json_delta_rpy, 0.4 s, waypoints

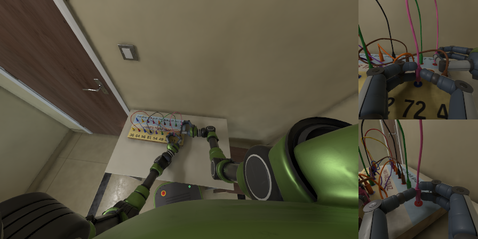R 567 -135 67, 78 62 -9, 63 -78 5, 4, tips 0 -12 128, 12 9 130, -12 10 130. L 501 -64 66, 97 -26 -2, -26 -96 -8, 4, tips 0 11 128, 12 -10 130, -12 -10 130. Base. Camera 100 -16 895, 52 -12 -84, -22 -98 0

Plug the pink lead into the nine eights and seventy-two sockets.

{"right": {"position": {"x": -2.4, "y": -1.5, "z": -6.0}, "rotation": {"roll": -1.8, "pitch": 2.3, "yaw": 0.0}, "grip": 0.00, "thumb": {"thumb_x": 0.0, "thumb_y": 7.1, "thumb_z": -4.0}, "index": {"index_x": 0.0, "index_y": -5.9, "index_z": -3.1}, "middle": {"middle_x": 0.0, "middle_y": -6.8, "middle_z": -3.4}}, "left": {"position": {"x": -2.0, "y": 0.4, "z": -6.0}, "rotation": {"roll": 0.1, "pitch": 0.3, "yaw": 0.0}, "grip": 0.00, "thumb": {"thumb_x": 0.0, "thumb_y": -7.0, "thumb_z": -3.9}, "index": {"index_x": 0.0, "index_y": 5.4, "index_z": -3.1}, "middle": {"middle_x": 0.0, "middle_y": 6.4, "middle_z": -3.1}}, "base": {"forward": -0.4, "left": -0.1, "turn_left": 0.0}}
